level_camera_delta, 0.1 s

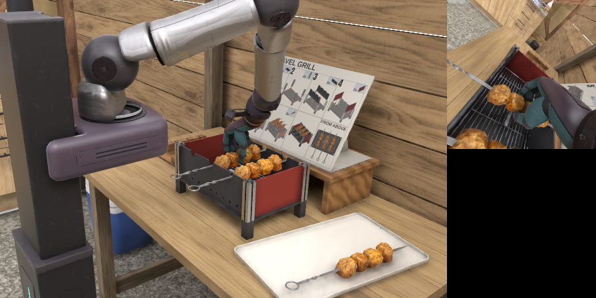R 47 532 1281, 3 100 1, -60 1 80, 22, tips 15 25 124, 24 67 125, 7 57 125, -10 43 56, -22 42 51. Base. Camera 686, 1 37 93, 100 -2 0

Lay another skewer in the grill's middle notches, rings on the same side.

R500499500500500500502t500498500i500502500m500502500r500500500l501499500 B500500500
